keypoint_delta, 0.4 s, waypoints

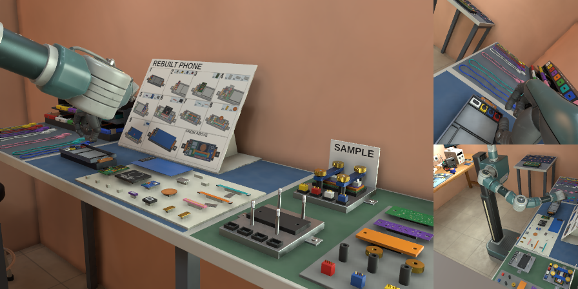R -376 287 1168, -22 97 15, -74 -26 62, 6, tips 17 32 106, 18 62 108, 6 43 71, -10 41 63, -22 40 56. Base. Camera 332, 0 25 97, 100 -1 0

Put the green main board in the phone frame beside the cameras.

R503498499496499503503501498t500500500i499499500m500501504r500499502l500500502 B500500500
